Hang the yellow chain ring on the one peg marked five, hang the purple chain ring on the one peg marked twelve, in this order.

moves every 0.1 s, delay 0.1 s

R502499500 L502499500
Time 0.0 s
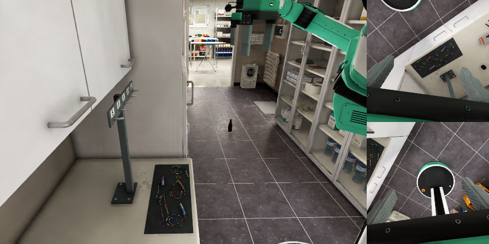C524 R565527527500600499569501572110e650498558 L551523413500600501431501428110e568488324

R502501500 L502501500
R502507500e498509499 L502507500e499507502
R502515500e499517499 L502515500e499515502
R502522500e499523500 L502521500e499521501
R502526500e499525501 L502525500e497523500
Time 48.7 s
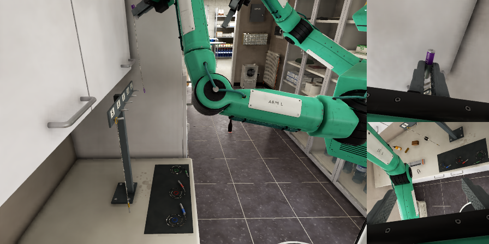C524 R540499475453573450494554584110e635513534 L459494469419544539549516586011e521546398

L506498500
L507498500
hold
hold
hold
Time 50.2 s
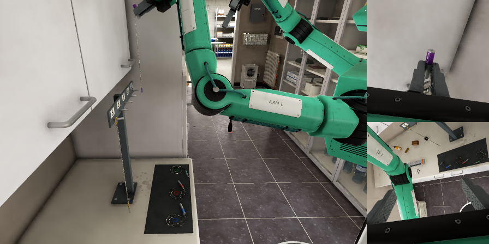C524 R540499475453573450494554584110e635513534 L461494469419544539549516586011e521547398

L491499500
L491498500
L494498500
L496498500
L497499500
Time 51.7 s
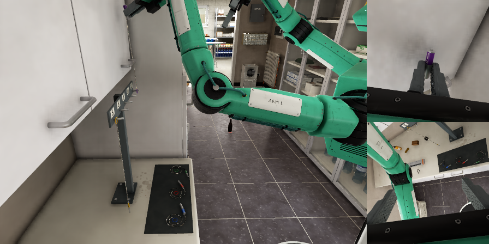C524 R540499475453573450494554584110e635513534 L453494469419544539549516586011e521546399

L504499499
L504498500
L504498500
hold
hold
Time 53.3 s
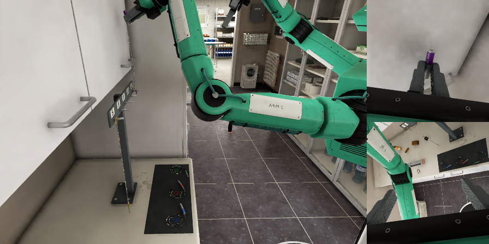C524 R540499475453573450494554584110e635513534 L453499466419544539549515586011e520550394

L509527489502499499500
L509535494502499498500
L509542499503499498500
L510544501503499498500
L510546501503498497500
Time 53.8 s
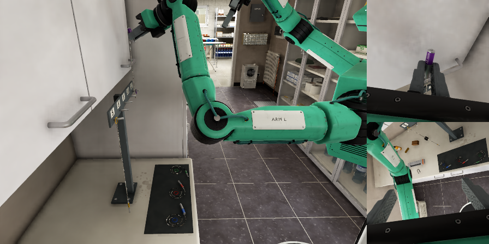C524 R540499475453573450494554584110e635513534 L457515461419544540549511587011e520563382

L510545501503498497500
L511546501503498497500
L511546501503499498500
L510546500504499498500
L510545501504498497500
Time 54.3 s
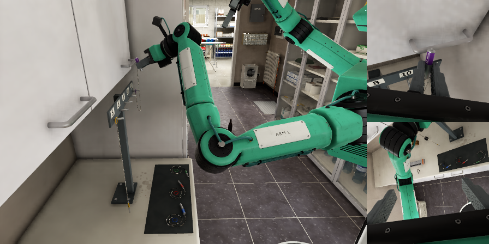C524 R540499475453573450494554584110e635513534 L461541462420545540547503588011e523576371

L509545501503498497500
L509547501503498497500
L507550501503499497500
L505551501503499496500
L503553501503499496500
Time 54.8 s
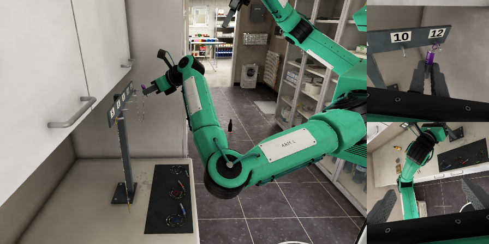C524 R540499475453573450494554584110e635513534 L465566462422547541544495590011e527585360

L501554501503498495500
L498554502503498495500
L496553504503499495500
L493553505503499495500
L490553506503499495500
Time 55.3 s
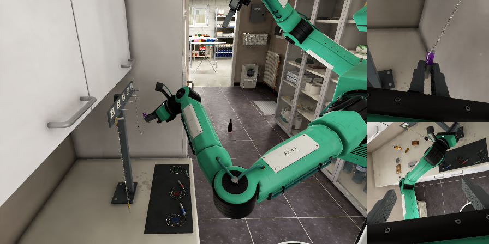C524 R540499475453573450494554584110e635513534 L464595464426552542541486590011e532594355

L489553507503498495500
L489553507503498495500
L489552507503499495500e503520511
L489550506503499495500e503519512
L490546506503499496500e503519514
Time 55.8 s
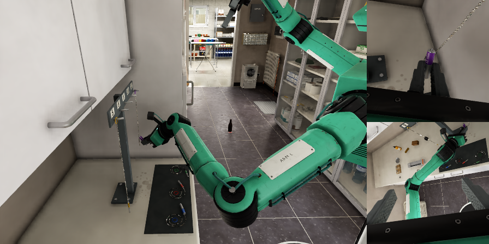C524 R540499475453573450494554584110e635513534 L457623467430557544537477590011e534604358

L491542506503499496500e504517514
L493535505503499497500e503515513
L495527504502499498500e502512512
L497519502501499498500
L499512502
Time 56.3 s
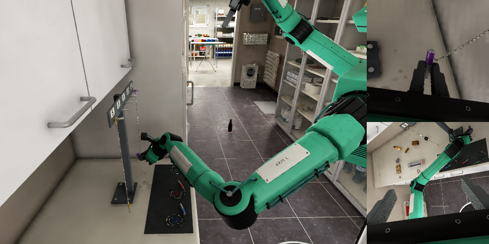C524 R540499475453573450494554584110e635514533 L452644470433559546534470589011e536612364

L500506500
L501501500
hold
hold
hold
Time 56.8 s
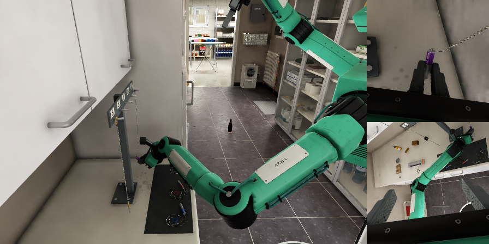C524 R540499475453573450494554584110e635513533 L451648471434560545533469589011e536614366

hold
L500497500
hold
hold
hold
